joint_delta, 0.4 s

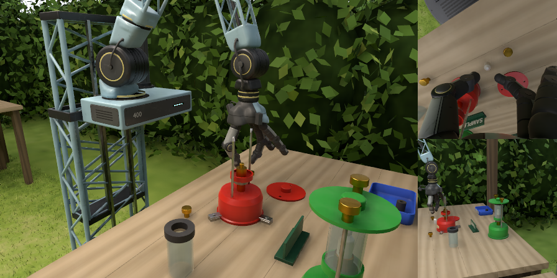R joints -17 25 -10 134 12 22 -64, 506 57 100, -1 0 -100, 50 87 -1, 31, tips 0 -28 176, 30 121 160, 0 26 178, -30 125 156. Torso joints 568. Camera 876 -686 426, -53 79 -31, 83 56 0

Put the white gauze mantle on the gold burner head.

R530544533503512448473500t500501499i500502497m500500500r500500500
